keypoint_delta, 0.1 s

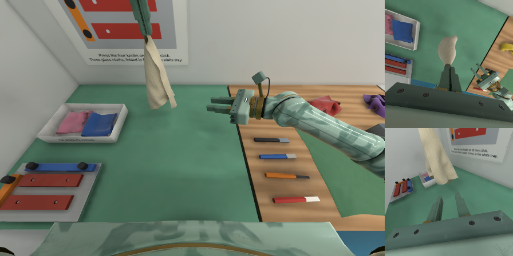R 68 310 316, -86 30 40, 42 0 91, 30. L -107 109 356, 1 100 2, 100 -1 8, 2. Base. Head 0 55. Camera 1291, 0 82 57, 100 0 0

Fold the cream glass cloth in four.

R498502498500498503501497503 L499501499505499502496499501 B500500500 E499500
